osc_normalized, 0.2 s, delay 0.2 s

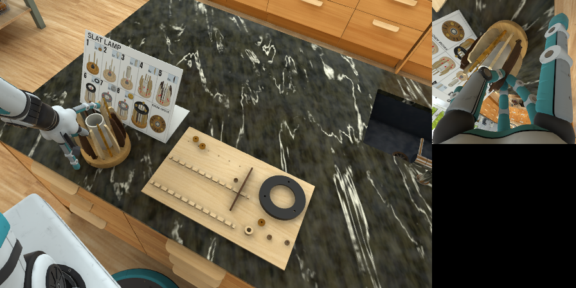R 347 411 207, 37 20 -91, -45 89 1, 5, tips 0 -10 146, 102 -33 138, 7 9 146, -6 8 147, -93 -30 143. Base. Camera 205 -214 954, 45 32 -83, 66 -75 7

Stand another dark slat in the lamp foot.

[0.001, -0.003, 0.001, 0.000, 0.000, 0.000, 1.00, 0.000, 0.000, 0.000, 0.000, 0.000, 0.000, 0.000, 0.000, 0.000, 0.000, 0.000, 0.000, 0.000, 0.000, 0.000, 0.000, 0.000, 0.000]
